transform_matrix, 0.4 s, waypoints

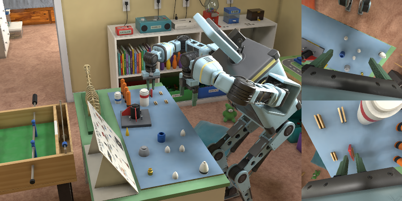R 411 -487 66, 0 0 -100, 98 -17 0, 22. L 455 45 261, 0 0 -100, 0 100 0, 110. Base. Camera 1272 1357 1096, -37 -79 -48, -91 42 0
right matrix: 0.174 0.985 -0.002 0.411 0.985 -0.174 0.000 -0.487 0.000 -0.002 -1.000 0.066; gripper: 0.022
left matrix: -1.000 0.000 0.000 0.455 0.000 1.000 -0.001 0.045 0.000 -0.001 -1.000 0.261; gripper: 0.110
base: 0.000 0.000 0.000

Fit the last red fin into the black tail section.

right matrix: 0.174 0.985 -0.001 0.411 0.985 -0.174 0.000 -0.487 0.000 -0.001 -1.000 0.041
